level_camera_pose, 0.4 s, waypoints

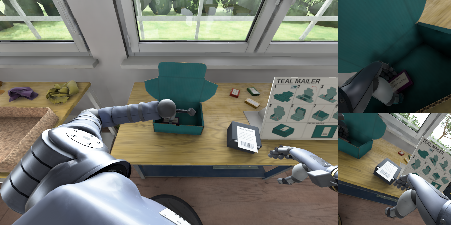R 368 432 137, -13 99 6, 22 -3 98, 68, tips 15 5 124, 21 88 125, 4 89 125, -13 89 121, -27 90 109. L 8 532 428, -3 100 1, -9 1 -100, 55, tips 15 -10 124, 21 -80 125, 4 -80 125, -12 -80 122, -27 -93 108. Base. Head 36 48. Camera 1302, 0 74 67, 100 0 0
R592608284487599506522497598068t500500500i500500500m500500500r500500500l500500500 L502633357497600501491501400055t500500500i500500500m500500500r500500500l500500500 B500500500 E500500

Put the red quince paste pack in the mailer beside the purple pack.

Rt501500500l500501500 L502632357497600501491501400063t500502500i500494500m500494500r500494500l500503501
